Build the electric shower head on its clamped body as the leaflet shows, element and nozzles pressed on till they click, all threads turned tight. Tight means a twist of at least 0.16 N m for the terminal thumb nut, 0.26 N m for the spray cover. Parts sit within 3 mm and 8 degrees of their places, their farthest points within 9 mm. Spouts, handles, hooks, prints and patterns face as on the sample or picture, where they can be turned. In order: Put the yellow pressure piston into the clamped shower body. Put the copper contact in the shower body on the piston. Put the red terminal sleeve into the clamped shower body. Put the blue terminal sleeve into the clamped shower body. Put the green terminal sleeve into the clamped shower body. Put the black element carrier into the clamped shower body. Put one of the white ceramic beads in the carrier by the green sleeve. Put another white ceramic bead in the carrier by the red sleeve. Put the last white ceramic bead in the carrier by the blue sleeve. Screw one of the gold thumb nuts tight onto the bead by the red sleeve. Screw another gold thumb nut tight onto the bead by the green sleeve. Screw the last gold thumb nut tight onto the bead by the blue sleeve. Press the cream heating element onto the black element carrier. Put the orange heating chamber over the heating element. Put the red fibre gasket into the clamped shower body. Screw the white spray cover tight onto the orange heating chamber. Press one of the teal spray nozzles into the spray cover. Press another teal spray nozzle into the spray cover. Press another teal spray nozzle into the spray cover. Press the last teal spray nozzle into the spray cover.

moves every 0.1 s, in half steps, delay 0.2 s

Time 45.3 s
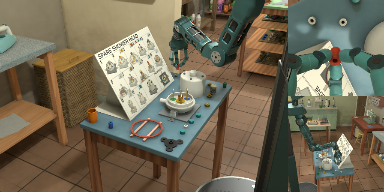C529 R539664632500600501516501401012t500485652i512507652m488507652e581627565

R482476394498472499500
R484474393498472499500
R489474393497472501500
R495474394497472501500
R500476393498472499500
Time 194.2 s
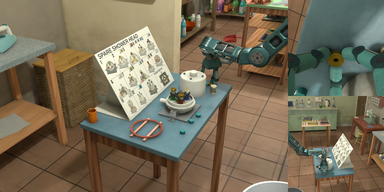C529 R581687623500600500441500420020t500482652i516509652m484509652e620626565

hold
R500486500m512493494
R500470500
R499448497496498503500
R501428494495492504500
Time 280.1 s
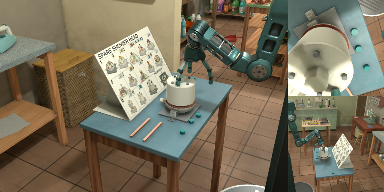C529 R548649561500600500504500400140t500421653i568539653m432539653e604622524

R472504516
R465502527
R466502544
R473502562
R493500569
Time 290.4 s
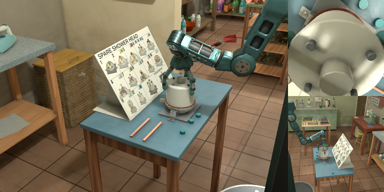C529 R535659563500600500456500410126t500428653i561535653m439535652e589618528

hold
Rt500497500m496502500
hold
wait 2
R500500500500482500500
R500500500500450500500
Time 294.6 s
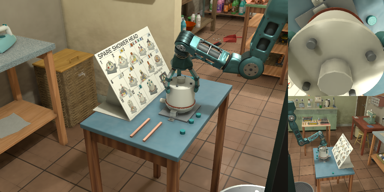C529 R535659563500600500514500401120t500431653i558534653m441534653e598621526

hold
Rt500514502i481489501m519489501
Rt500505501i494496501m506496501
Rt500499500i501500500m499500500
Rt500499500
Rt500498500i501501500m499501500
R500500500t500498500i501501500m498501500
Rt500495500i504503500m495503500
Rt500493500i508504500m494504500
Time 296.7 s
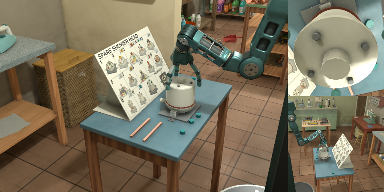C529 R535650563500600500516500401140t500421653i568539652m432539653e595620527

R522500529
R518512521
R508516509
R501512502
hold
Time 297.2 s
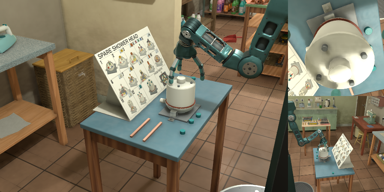C529 R540650569500600500516500401140t500421653i568539652m432539653e597620528

hold
hold
R505502493
R511504485
R522502476
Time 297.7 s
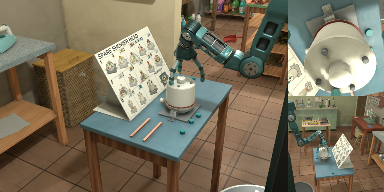C529 R540651569500600500516500401140t500421653i568539652m432539653e598621527

R535502470
R552500475
R564500486
R568500506
R566500526
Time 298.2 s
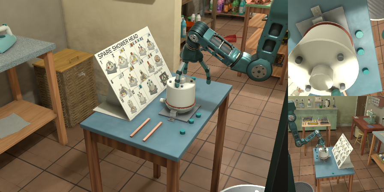C529 R549651563500600500516500401141t500421653i568539652m431540652e609622523

R556500545
R541500557
R519500565m502499500
R500500571
R479498568
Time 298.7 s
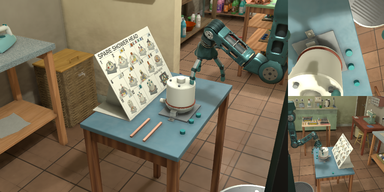C529 R563651572500600500516500401141t500421653i568539652m431540652e613623522

R461498559
R445500544
R435500526
R431500505
R430500486
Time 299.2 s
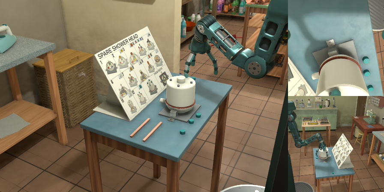C529 R554651587500600500516499401141t500421653i568539652m432539652e601621532

R439500465m501500501
R450500450
R468500438
R486500431
R510502428m499500500
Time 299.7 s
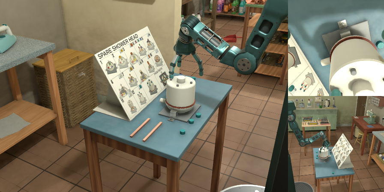C529 R539650580500600500516500401140t500421653i568539652m433539653e594619532

R530502436
R547502447m499501500
R562500461
R570500480
R572500502
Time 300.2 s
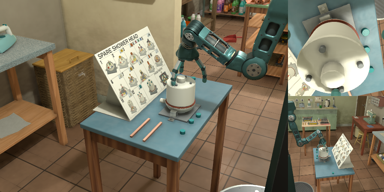C529 R543650565500600500516500401140t500421653i568539652m432539653e601621526

R566500523
R558500540m501500500
R541500557
R524500566
R501498570m502499500
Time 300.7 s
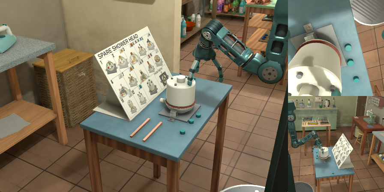C529 R560650567500600500516500401141t500421653i568539652m431540653e614623521

R481500568
R462500561
R449498548
R437498527
R431500508
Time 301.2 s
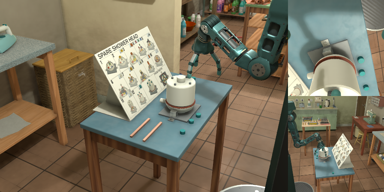C529 R558650586500600500516499401141t500421653i568539652m432539652e604621530

R432500487
R437500469
R450500450
R464500439
R485500432m499500500
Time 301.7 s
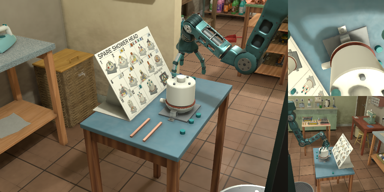C529 R541650584500600500516500401140t500421653i568539652m433539652e594619533

R504500431
R527500436
R545500444m499501500
R559500461
R564500477
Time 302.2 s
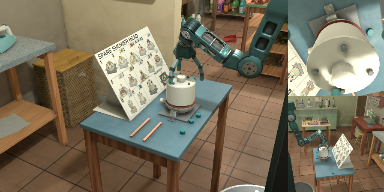C529 R541649567500600501516501401140t500421653i568539652m432539652e601621526

R560500497
R549500508
R532500513
R517500511
R506500508m501499501
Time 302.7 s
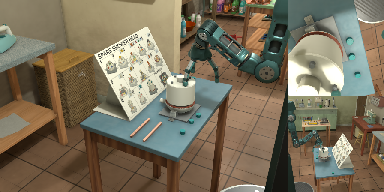C529 R556649563500600500516500401141t500421653i568539652m431540652e612623522

R503500503
Rm502499501
hold
R500498500
R500488500m503499500
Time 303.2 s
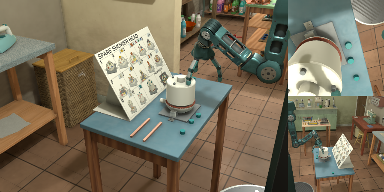C529 R558649565500600500516500401142t500421653i568539652m431540653e613623522

R497478500
R479474500
R458478496m499501500
R431488493
R415498493
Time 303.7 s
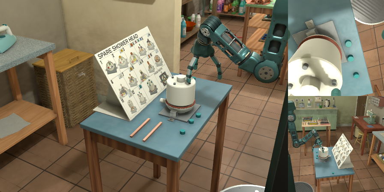C529 R555645565500600500516500401139t500421653i568539652m434538653e607622524

R420510492
R440522493
R465540496
R486554499
R497552500
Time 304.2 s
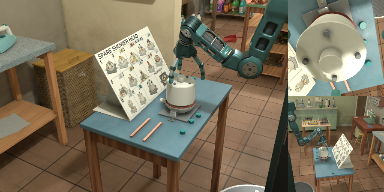C529 R536647563501600500516500401141t500421653i568539652m432539653e595620527

R500538500
R500520500
hold
R500500500
hold
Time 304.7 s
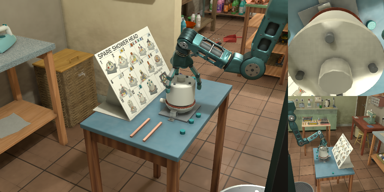C529 R535657563500600500516500401140t500421653i568539652m432539653e598621526

Rt500503500i497499500m502499500
Rt500505500i496497500m504498500
Ri496498500
Rt500503500i496498500m503498500
Ri496498500m503498500
Rt500502500i496498500m503498500
Rt500503500i496498500m503498500
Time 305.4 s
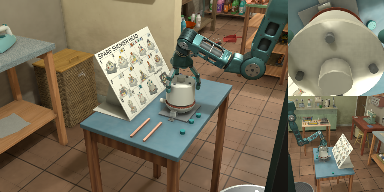C529 R535657563500600500516500401127t500427653i561536653m438536653e598621526

Rt500503500i496498500m503498500
Rt500503500i499500500m503498500
Rt500502500i496497501m504498501
Rt500509501i485492501m513492501
Rt500517501i476486500m523487501
R500500500500494500500t500519501i473485500m526485500
R500498500500470500500
R500496500500444500500
R500496500500432500500
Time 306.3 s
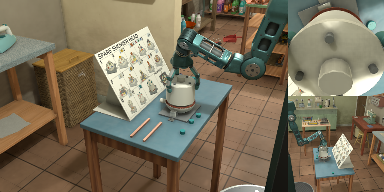C529 R535657563500600500520500402119t500431653i558534653m441534653e599621526

R500494500500434500500
R500494500501458502500
hold
hold
hold
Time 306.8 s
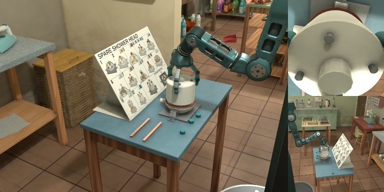C529 R535656563500600501564501423119t500431653i558534653m441534653e604622525

R498486501499480498500
R500474503499464498500
R500480503498472501500
R502496499
R502512499
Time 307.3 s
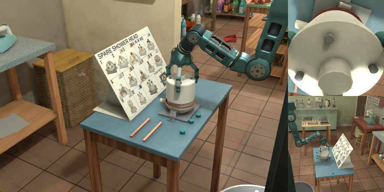C529 R535653563500600500575500434119t500431653i558534653m441534653e603622526

R502520499
R500522500
R500516500
R500508500
R498506501500508500500
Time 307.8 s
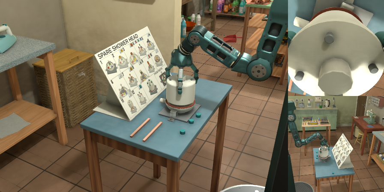C529 R535657563500600500576500436119t500432653i558534653m441534653e605622525

R498506501500536500500
R500506500500566500500
R500504500500582500500
R501504502500580500500
R501502502500552500500
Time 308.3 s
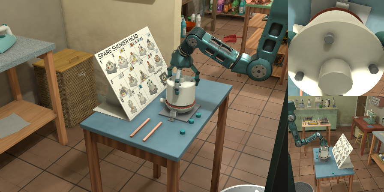C529 R535657563500600500552500415119t500431653i558534653m441534653e602621525

hold
R501502502500504500500
hold
R501504502t500514501i481489501m519489501
Rt500505501i493496501m506496501
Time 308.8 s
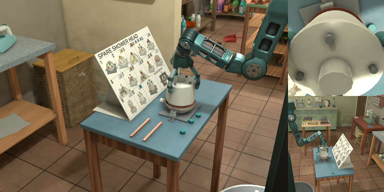C529 R535657563500600500524500403120t500431653i559534653m441534653e599621526

Rt500499500i501500500m499500500
Rt500499500
Rt500498500i501501500m499501500
Rt500498500i502501500m499501500
Rt500495500i505503500m496502500
Rt500493500i507504500m492505500
Rm494503500
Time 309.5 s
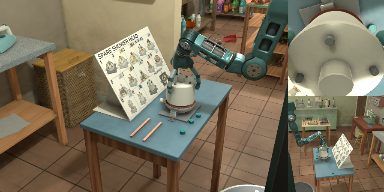C529 R536658563500600500524500403128t500427653i562536653m437536653e599621526

Rm498501500
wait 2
R500498500
R500490500
R500478500
R500462500
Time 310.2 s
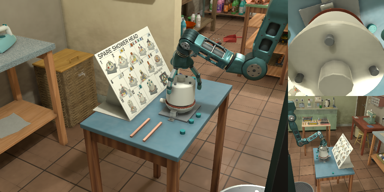C529 R536657563500600500524500403140t500421653i568539652m432539653e599621526

R500452500
R501456507
R501468517
R503484534
R504496549
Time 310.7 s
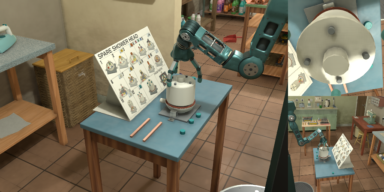C529 R536647564500600500524500403140t500421653i568539652m432539653e595620527

R505502553
R505504546
R505512527
R502516512
R500512500
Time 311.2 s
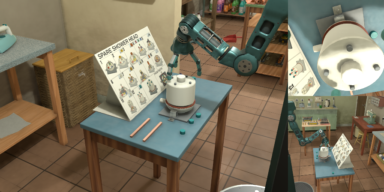C529 R537647576500600500524500403140t500421653i568539652m432539653e594619532

hold
hold
hold
R501502510
R501504520
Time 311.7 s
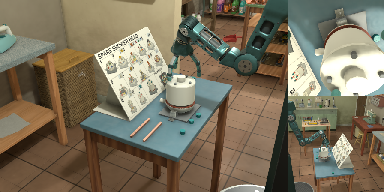C529 R537649576500600500524500403140t500421653i568539652m432539653e594619531

R506502532
R514502541
R530500548
R547500547
R563500531
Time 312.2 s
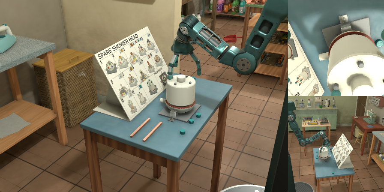C529 R539649583500600500524500403141t500421653i568539652m431540652e594619534

R571500513m502499501
R570500490
R565502471m502499500
R552502453
R536502441
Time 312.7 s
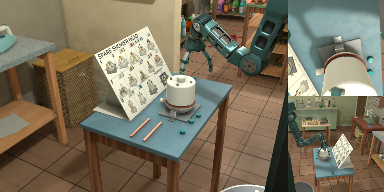C529 R556649588500600500524500403140t500421653i568539652m432539653e605622529

R516502432
R498502429
R477502436
R458502444
R442502460m499500500
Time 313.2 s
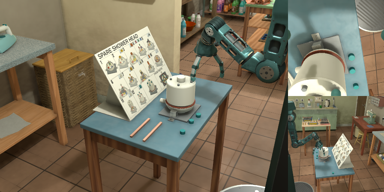C529 R561650571500600501524501403139t500421653i568539652m433539652e614623521

R433502476
R429502500
R432502518
R441502539m499500501
R453502553
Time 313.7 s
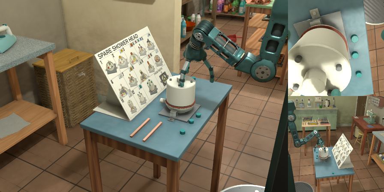C529 R545650565500600500524500403140t500421653i568539652m432539652e602621526

R473500564
R493500569
R514500569
R533500564m502499500
R551500548
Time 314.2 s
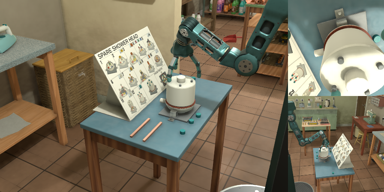C529 R537650580500600499524499403141t500421653i568539652m430540653e594619533

R564500532
R570500512m502499500
R569502492
R564502470
R554500452
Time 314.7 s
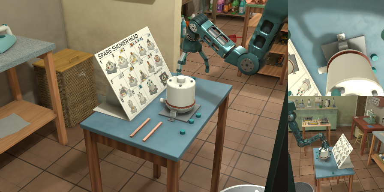C529 R552650589500600500524500403140t500421653i568539652m432539652e603621532

R535500439
R519502432
R496502430
R476502434m499501500
R456502445
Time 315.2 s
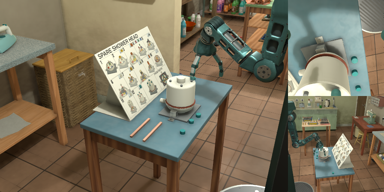C529 R562650575500600501524501403139t500421653i568539652m433539652e614623521

R442502460
R432502479
R429502497
R432502518
R440502537
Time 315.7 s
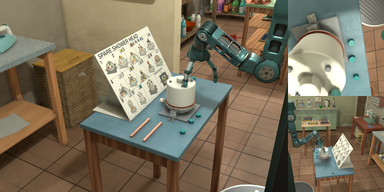C529 R549651564500600500524500403140t500421653i568539652m432539653e606622524

R455502556
R472502566
R494500570
R514500569
R536500561
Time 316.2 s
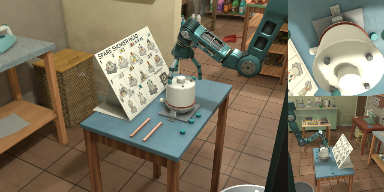C529 R537651576500600499524499403141t500421653i568539652m431540652e594619532

R548500548
R551500530
R547500515
R535500502m502499501
R521500498
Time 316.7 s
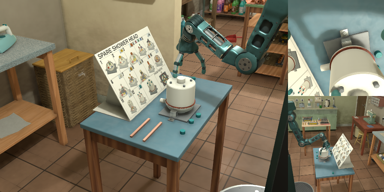C529 R547651589500600500524500403141t500421653i568539652m431540652e599620534

R510502497
hold
hold
R503490497m503498501
R502478496
